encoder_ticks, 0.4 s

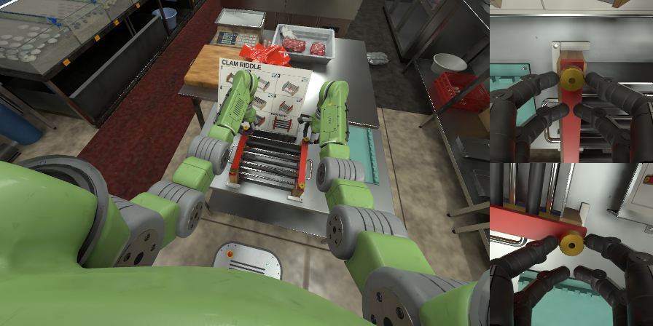R joints -3 44 10 46 136 126 124, 665 -163 125, 0 0 -100, 97 26 0, 27, tips 18 -21 147, 18 22 148, -18 10 143, -18 -10 143. L joints -6 32 34 33 138 123 -128, 646 142 125, 0 0 -100, -3 -100 0, 27, tips 19 22 146, 18 -21 146, -18 -9 143, -18 10 143. Torso joints 765. Base. Head 13 60. Camera 101 15 787, 49 11 -87, 23 -97 0
2010,2554,2164,2575,3593,3478,3460,27,18,-21,147,18,22,148,-18,10,143,-18,-10,143,1984,2413,2437,2422,3614,3443,587,27,19,22,146,18,-21,146,-18,-9,143,-18,10,143,765,0,0,2048,2197,2729

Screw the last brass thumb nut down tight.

2000,2594,2183,2463,3639,3399,2929,30,18,-22,147,18,23,146,-18,22,147,-18,-22,146,1968,2469,2328,2480,3607,3453,1192,31,19,24,146,18,-23,146,-18,-22,146,-18,22,146,768,0,0,2048,2195,2727
